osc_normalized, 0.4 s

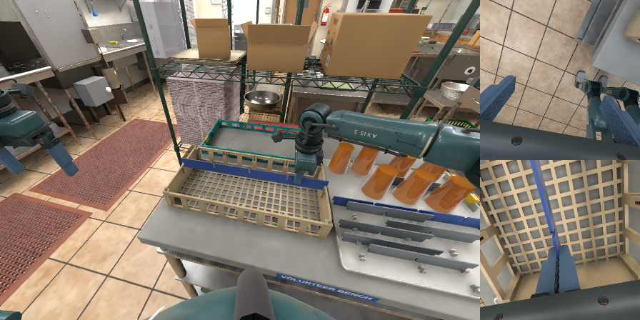R 522 -154 104, 0 0 -100, 98 -18 0, 2. L 374 433 257, 0 0 -100, 0 -100 0, 110. Base. Head 3 40. Camera 114 4 518, 76 4 -65, 5 -100 0

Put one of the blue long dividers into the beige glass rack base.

[0.000, -0.002, -0.064, -0.003, 0.002, -0.001, 0.99, 0.000, 0.000, 0.000, 0.000, 0.000, 0.000, -1.00, 0.000, 0.000, 0.000, 0.000, 0.000]
